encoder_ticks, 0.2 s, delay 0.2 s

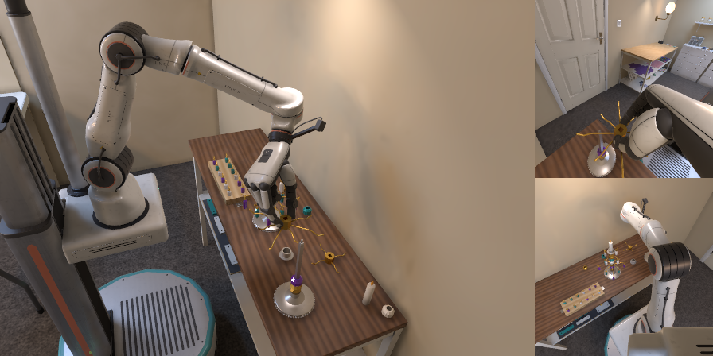R joints 19 13 103 -73 99 129, 472 -339 303, 18 -41 -89, -91 -40 0, 12, tips 22 43 176, 22 88 177, 9 64 89, -14 60 80, -31 60 72. Torso joints 506. Base. Camera 170 -952 945, 30 74 -60, 93 -36 3
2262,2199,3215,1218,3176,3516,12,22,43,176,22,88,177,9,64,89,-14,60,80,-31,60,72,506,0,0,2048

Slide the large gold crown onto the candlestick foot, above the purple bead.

2279,2226,3180,1205,3166,3512,0,24,67,169,26,66,170,9,64,89,-15,61,79,-31,60,72,506,0,0,2048
